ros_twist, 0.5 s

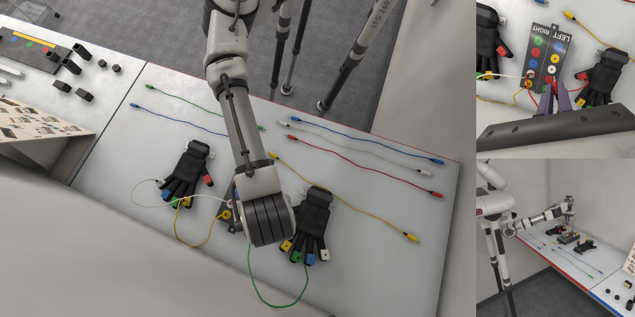R 832 110 1000, -12 -9 -99, -60 80 0, 10. Base. Camera 873 119 1534, -21 -21 -95, -50 86 -7

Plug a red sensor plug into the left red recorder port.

twist: {linear: {x: 0.089, y: 0.065, z: 0.006}, angular: {x: 0.36, y: -0.54, z: -0.15}}
gripper: {position: 0.000}
cmd_vel: {linear: {x: 0.000, y: 0.000}, angular: {z: 0.000}}
